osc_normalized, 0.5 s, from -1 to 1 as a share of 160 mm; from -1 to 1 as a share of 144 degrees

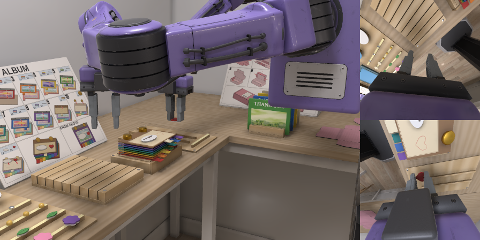R 453 -158 79, -1 -1 -100, 100 -10 -1, 22. L 472 204 151, 0 0 -100, -89 -46 0, 36. Base. Camera -8 974 400, 35 -90 -26, -93 -37 1

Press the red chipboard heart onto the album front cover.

[0.083, 0.292, -0.060, 0.000, 0.000, 0.000, 1.00, 0.000, 0.000, 0.000, 0.000, 0.000, 0.000, 0.24, 0.000, 0.000, 0.000]
